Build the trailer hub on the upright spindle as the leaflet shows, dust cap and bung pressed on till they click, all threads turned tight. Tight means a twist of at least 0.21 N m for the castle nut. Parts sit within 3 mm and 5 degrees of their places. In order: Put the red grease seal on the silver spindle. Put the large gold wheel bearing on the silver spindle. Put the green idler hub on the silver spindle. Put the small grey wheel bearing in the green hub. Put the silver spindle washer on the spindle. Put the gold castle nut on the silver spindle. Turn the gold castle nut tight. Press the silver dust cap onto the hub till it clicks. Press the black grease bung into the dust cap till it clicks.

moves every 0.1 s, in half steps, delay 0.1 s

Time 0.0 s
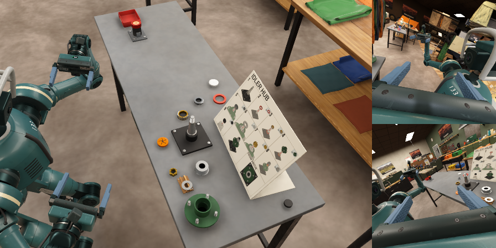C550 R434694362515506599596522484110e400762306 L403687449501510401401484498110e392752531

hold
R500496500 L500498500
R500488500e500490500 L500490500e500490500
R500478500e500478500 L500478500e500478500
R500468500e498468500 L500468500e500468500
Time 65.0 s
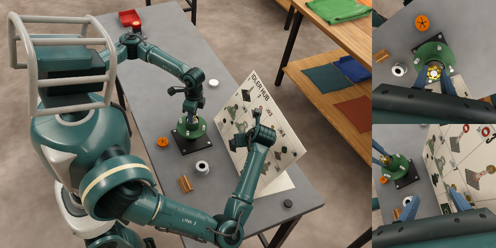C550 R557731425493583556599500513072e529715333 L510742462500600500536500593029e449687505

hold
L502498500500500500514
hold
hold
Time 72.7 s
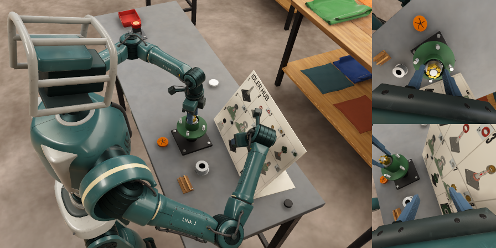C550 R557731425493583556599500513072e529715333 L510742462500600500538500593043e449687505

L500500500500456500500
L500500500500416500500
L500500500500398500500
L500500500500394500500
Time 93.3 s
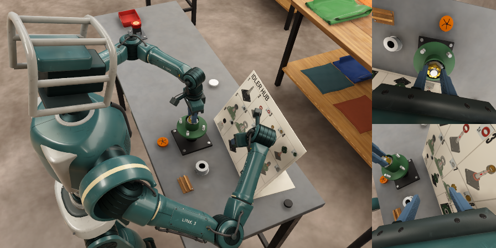C550 R557731425493583556599500514072e529715333 L510742462500600500466500594029e449688505

hold
hold
hold
L500500498500494500500
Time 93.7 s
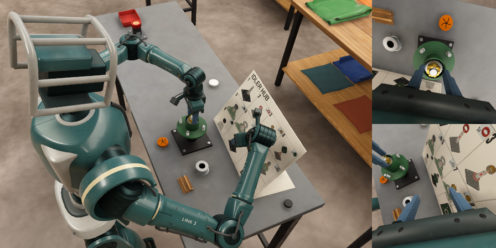C550 R557731425493583556599500514072e529715333 L510742462500600500467500594044e449688505

L500500500500464500500
L500500500500430500500
L500500500500414500500
L500500500500412500500
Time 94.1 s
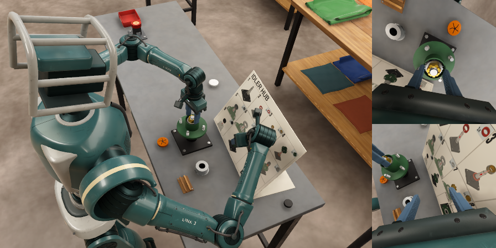C550 R557731425493583556599500513072e529715333 L510742462500600500436500577044e449688505

L500500500500412500500
L500500500500414500500
L500500500500412500500
L500500500502412500500
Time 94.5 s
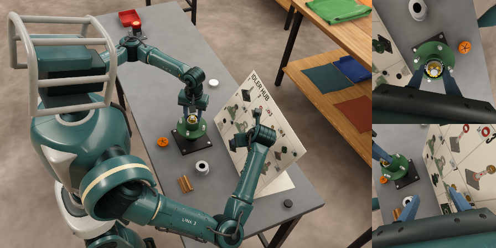C550 R557731425493583556599500514072e529715333 L510742462500600500402500520044e449690505

L500500500502412500500
L500500500500418500500
L500500500500450500500
L500500500500482500500
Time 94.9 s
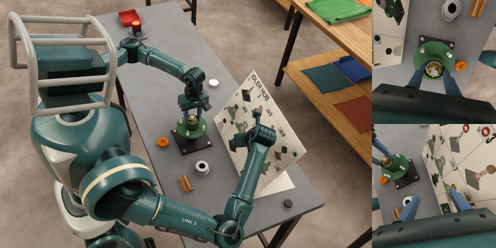C550 R557731425493583556599500513072e529715333 L510742462500600500408500460044e449691505

hold
hold
R490508499500502500494 L500484500
R476518498500504500500 L500468502
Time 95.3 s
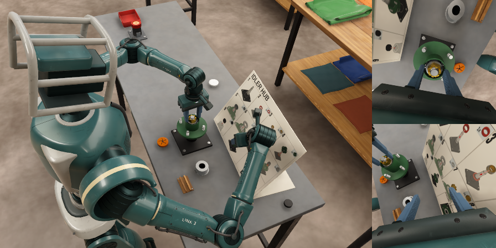C550 R557732425493583556599500513072e529715333 L510742462500600500410500457044e449692505

R457534497500508500500 L497456514497492495500
R441548497500512500500 L492454525494482490500
R431554497502516500500 L487470536493476486500
R426556498502516500500e462544472 L486488540492472483500
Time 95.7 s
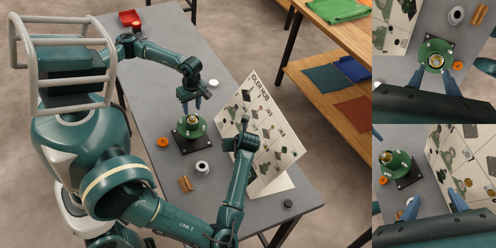C550 R546740425497583556600500506066e526720329 L509733466505600497414503449044e446688507

R427558496502516500500 L487498542490470483500
R426556498502516500500 L487500542489470485500e438500525
R431554497500514500500 L488500540489470485500
R435552496500512500500 L488500540490470483500
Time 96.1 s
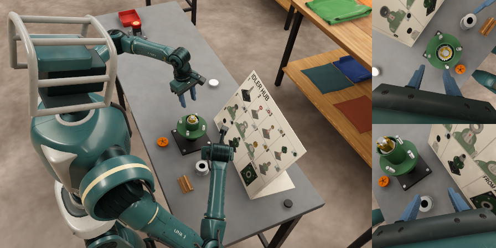C550 R530753424504582557600500494066e517729323 L506732475519598493429509430044e432689514

R451538498502510500500 L488500540490470483500
R469522498502506500500 L488498540490472483500
R486512498500504502500 L487500542492472483500
L488498540491470485500
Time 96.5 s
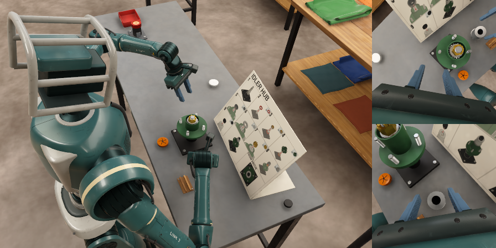C550 R521760424507582557599500487066e510734320 L503732484534594491448511415044e418690517

L487498542490470483500
L487498542490470483500
L487498542489470485500
L489498543490470483500
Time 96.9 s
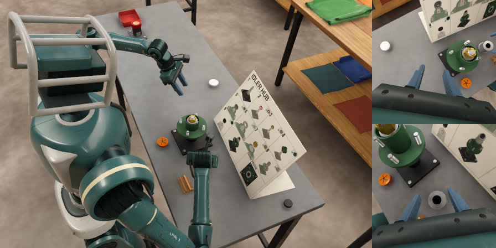C550 R521761424507582557599501487066e510735320 L501731494547588494470509405044e405690518

L487498542492470483500
L485498544492472483500
L486498546490472483500
L487500542491474485500
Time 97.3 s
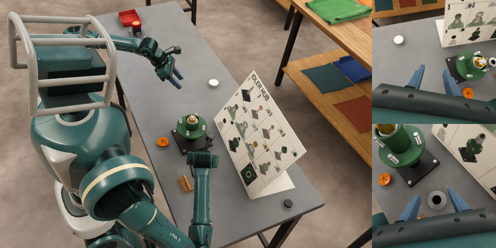C550 R521761424507582557599501487066e510735320 L498731504559581500493505400044e393688518

L490500531494480490500
L493498519496486493500
L498500510
L499500504
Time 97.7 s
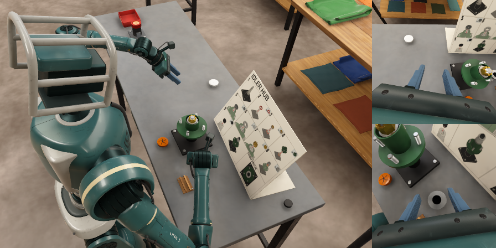C550 R521761424507582557599500487066e510735320 L496730510564577505507500400044e386686516

hold
hold
R500516498
R503532497
R503540497
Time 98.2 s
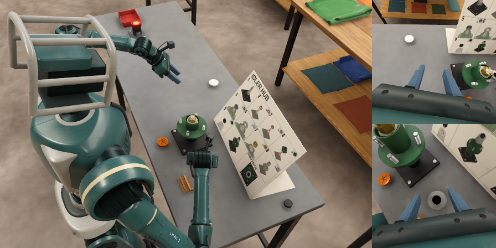C550 R521762424507582557599500487066e509735320 L496730510564577505507500400044e386686516

R500540498
R500536498
R500528498
R498516500
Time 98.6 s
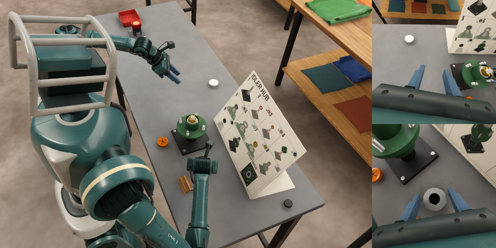C550 R521771423507582557599500487066e507736318 L496730510564577505507500400044e386686516

hold
hold
hold
R500498500500498500460
R500500500500498500460
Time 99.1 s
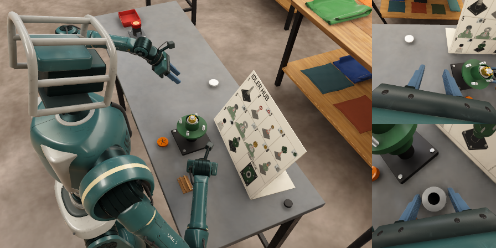C550 R521773423507582557599500487066e506737318 L496730510564577505507500400044e386686516

R502500500500500500460
R500500500500502500460
R500500500500500500490
R500500500500500500490
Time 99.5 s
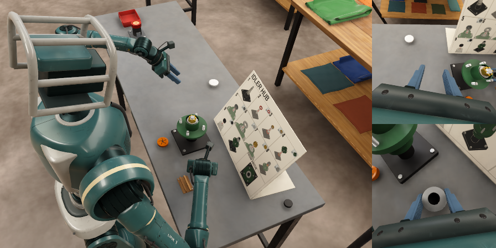C550 R521773423507582557599500487050e506737318 L496730510564577505507500400044e386686516

R500490500500500500490
R500474500
R498450508500498498500
R494426523500492500500
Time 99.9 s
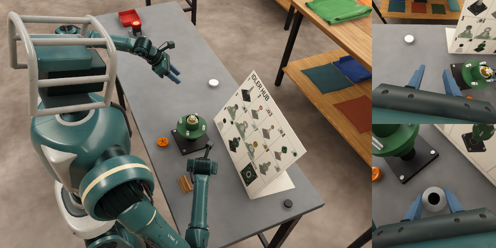C550 R521770423507582557599500487050e507736318 L496730510564577505507500400044e386686516

R488410538500488500500
R484406547500486500500
R483404551500484500500
R482406553500484500500
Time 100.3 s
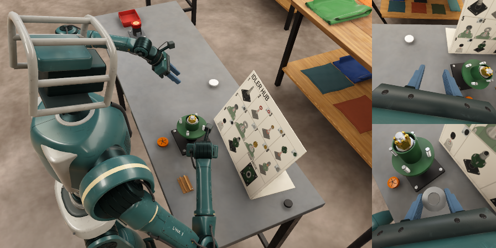C550 R519752431503582557600500495050e514733329 L496730510564577505507500400044e386686516

R481418559500484500500
R478436571500482500500
R479466565500484500500
R483492549500490500500
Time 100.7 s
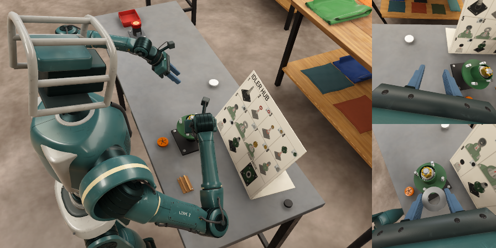C550 R514734444495582557600500508050e522727348 L496730510564577505507500400044e386686516

R490504531
R497504514502498500500
R500502502e493508502
hold
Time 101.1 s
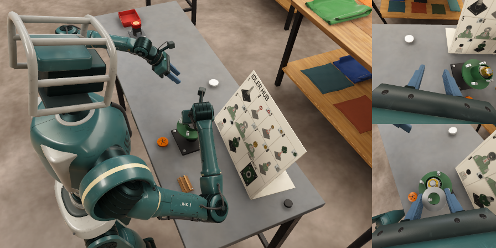C550 R512733452492582557599500513050e522725355 L496730510564577505507500400044e386686516

hold
R498500514
R495502530
R493506546
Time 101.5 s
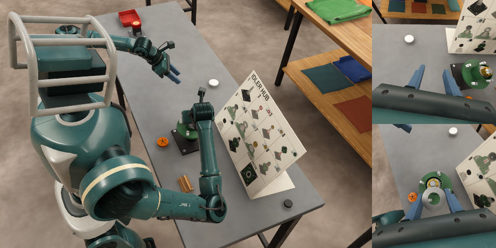C550 R512733453492582557599500513050e521726357 L496730510564577505507500400044e386686516

R493508554
R494512540
R497514520
R499516506
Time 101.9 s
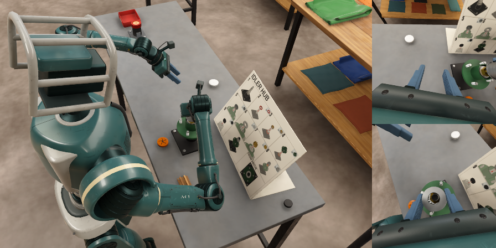C550 R511735463492582557599500513050e519725365 L496730510564577505507500400044e386686516

R500518500
R500518500
R500518500
R500520500
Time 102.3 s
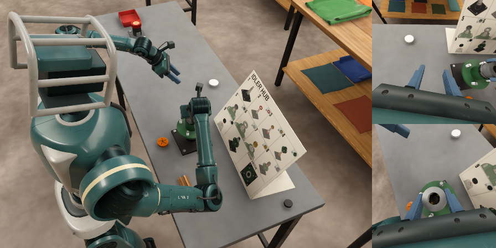C550 R510739464492582557599500513050e518726364 L496730510564577505507500400044e386686516

R500522500
R500526500
R500532500
R500532500
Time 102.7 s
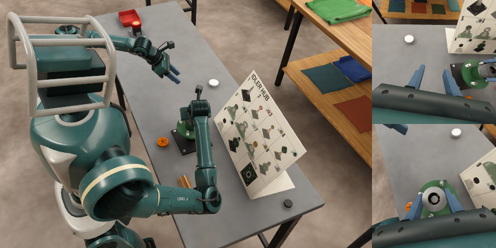C550 R510741463492581558599500513050e518727363 L495730510564576505507500400044e386686516

hold
R500522500
R500514500
R500512500
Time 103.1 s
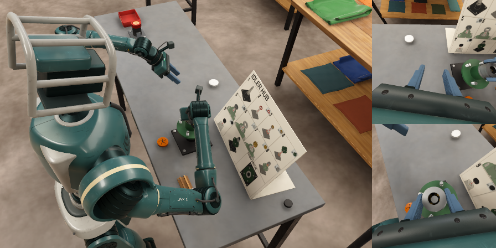C550 R510741464493581559599500513050e518727363 L495730510564577505507500400044e386686516

hold
hold
hold
R500504500
R500496500
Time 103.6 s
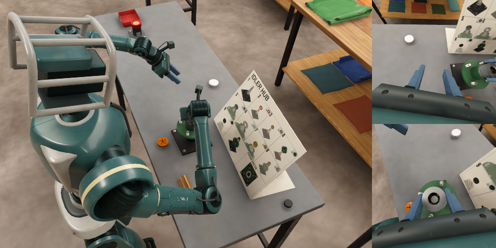C550 R510741463493581558599500513050e518727363 L496730510564577505507500400044e386686516

R498494500
hold
hold
R500494500500500500513
hold
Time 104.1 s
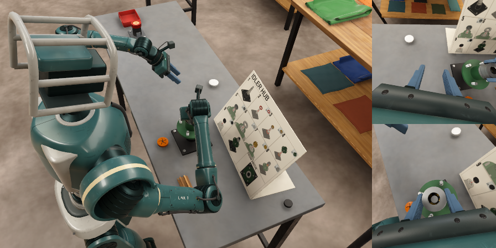C550 R510741463493582557599500513050e518727364 L496730510564577505507500400044e386686516

hold
hold
hold
hold
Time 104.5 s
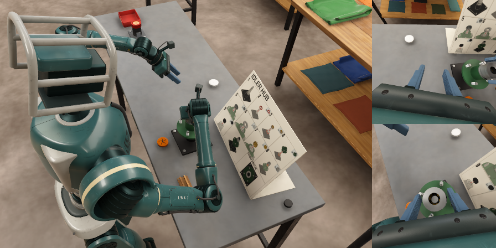C550 R510740463493582557599500513063e518726364 L496730510564577505507500400044e386686516

R500486492
R502468482
R508448467
R517440451500502500500e519486476
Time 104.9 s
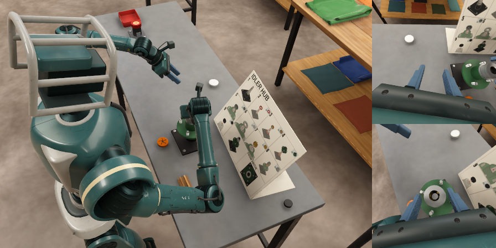C550 R511735461493582557599500513063e520725363 L496730510564577505507500400044e386686516

R534468432500506500500e515500448
R549508420500510500500e509514418
R559526414502512500500e502516402
R559530414502510500500e497512398
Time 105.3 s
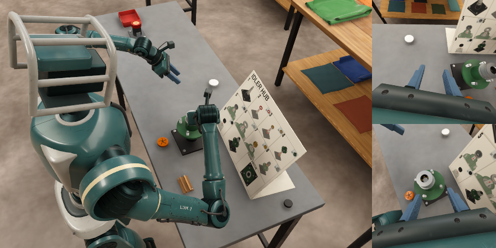C550 R519731445496581558600499507063e523725352 L496730510564577505507500400044e386686516

R557532413500510500500e490508401
R557530413500512500500
R559530416502512500500
R559530416502510500500
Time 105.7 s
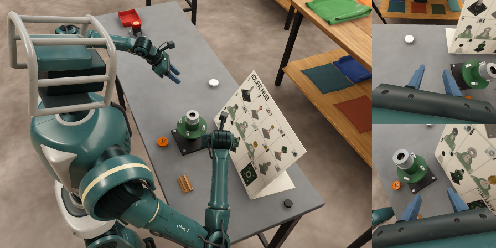C550 R532737425501581559600499499063e521727329 L496730510564577505507500400044e386686516

R557530415500510500500
R557532413500512500500
R557532413500512500500
R559530414500510500500
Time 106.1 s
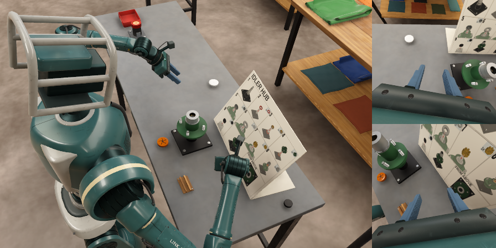C550 R545744406506580560600500490063e515723309 L496730510564577505507500400044e386686516

R559530414502510500500
R560530416502512500500e472478448
R565532422500512500500
R570534427500514498500
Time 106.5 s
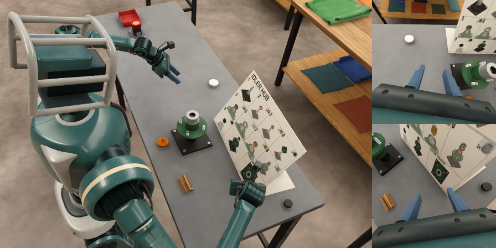C550 R558750387511579560598500482063e509717295 L496730510564577505507500400044e386686516

R580534438502514499500
R588534454502514500500
R595532485500514500500
R596532512500514500500
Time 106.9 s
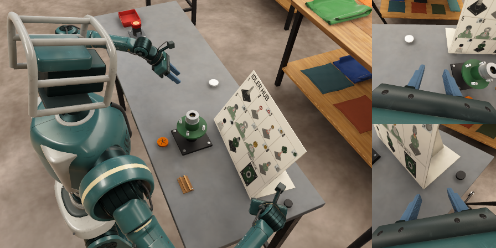C550 R576758375518578560596500471063e508716293 L496730510564577505507500400044e386686516

R593528532500512498500
R586522543500510498500
R565514537500508498500
R541508527
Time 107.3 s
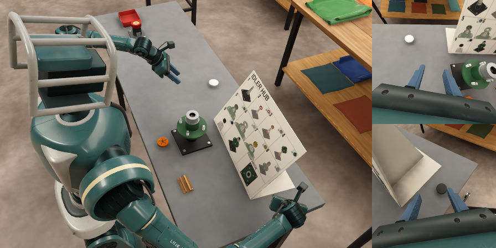C550 R596763381522578559593501464063e517721310 L496730510564577505507500400044e386686516

R519504513498504500500
hold
R500500502
hold
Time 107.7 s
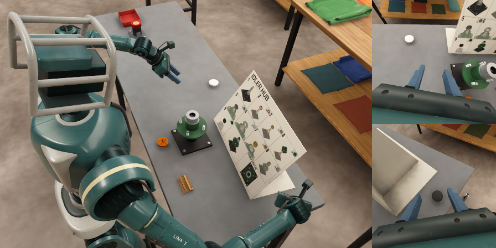C550 R600764383524578558592500462063e520721316 L496730510564577505507500400044e386686516

R501502502500500500483
R505516503
R511528507
R511532507
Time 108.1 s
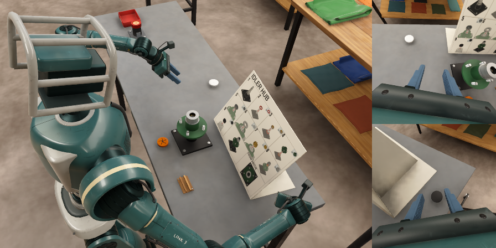C550 R601767384524578558592500462046e521722317 L496730510564577505507500400044e386686516

R505530503500500498500
R502520500
R500508498500500500500
hold
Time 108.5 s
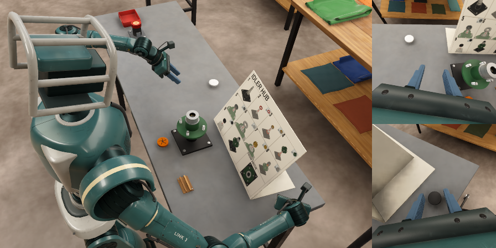C550 R602772384524578558592500462046e521723320 L496730510564577505507500400044e386686516

hold
R500498500500500500460
R500498500500500500460
R500500500500500500460
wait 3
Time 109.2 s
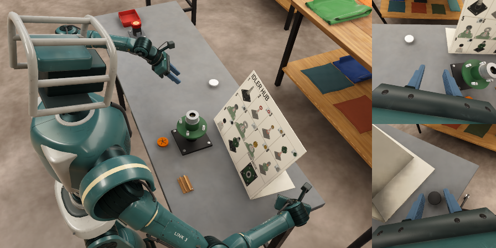C550 R602772384524578558592500462046e521723320 L496730510564577505507500400044e386686516

R500500500500500500460
R500500500500500500466
hold
hold
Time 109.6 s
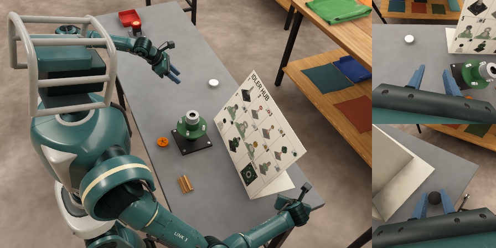C550 R602772385524578558592500462030e521723320 L496730510564577505507500400044e386686516

R500496500
R500482500
R498464500
R483438496500498500500
R463416493500494500500e491484452
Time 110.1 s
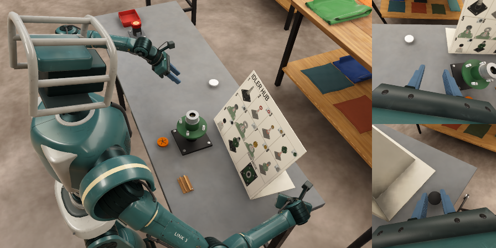C550 R602768385524578558592500462030e521722319 L496730510564577505507500400044e386686516

R447408489500492500500e487482445
R439410489500490500500
R433414495501490502500
R428418507501490502500
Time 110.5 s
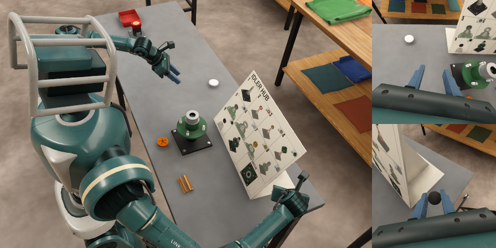C550 R591748383522578559594499467030e519718307 L496730510564577505507500400044e386687516

R423430526500488500500
R416444545500488500500
R415458559501490502500
R419470568501490502500
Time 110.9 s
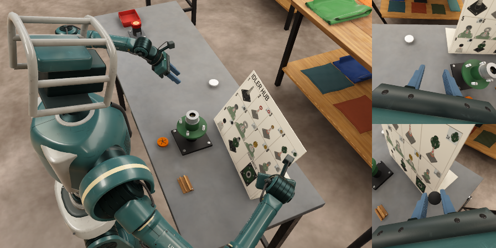C550 R574733388517578561597499474030e517713301 L496730510564577505507500400044e386687516

R421480577500488500500
R424488580500490500500
R424492582500492500500
R425494582502492500500e512528567
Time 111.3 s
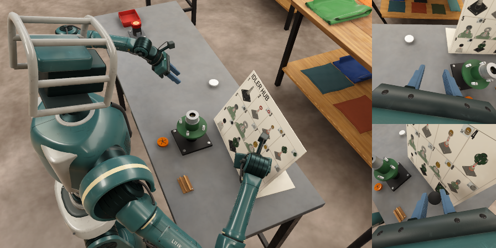C550 R557728404512578562598500481030e521716308 L496730510564577505507500400044e386687516

R425496582502490500500
R427496583500490500500
R428496581500492500500
R425496582502492500500
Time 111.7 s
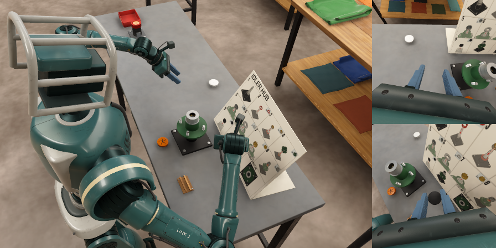C550 R540728423507578562599500488030e524721324 L496730510564577505507500400044e386686516

R426496580502490500500
R425496582500490500500
R425504578500492500500
R429510569500492500500
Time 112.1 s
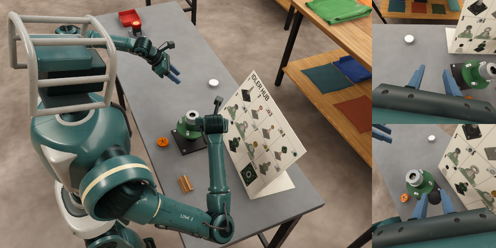C550 R524727442503578563600500495030e525723343 L496730510564577505507500400044e386686516

R444512550502494500500
R464510530502496500500e484514531
R482508512
hold
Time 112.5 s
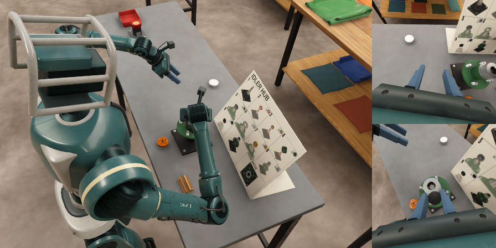C550 R512729453500577563600500500030e522726355 L496730510564577505507500400044e386686516

hold
hold
R500500516
R498504532
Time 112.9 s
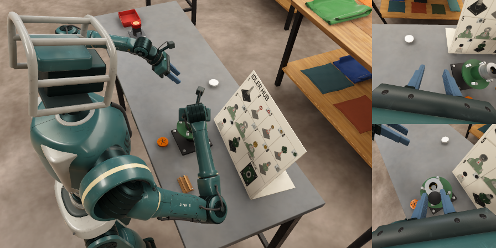C550 R511730454500577563600500500030e521726355 L496730510564577505507500400044e386686516

R498508541
R500510541
R499514527
R500518508
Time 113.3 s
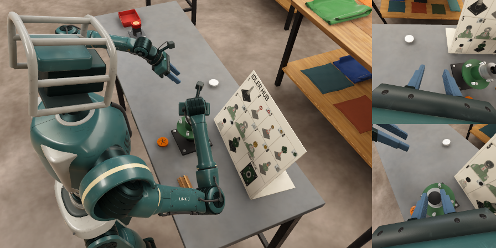C550 R511732462500578563600500500030e520725362 L496730510564577505507500400044e386686516

R500522500
R500524500
R500530498498500500500
R500536498
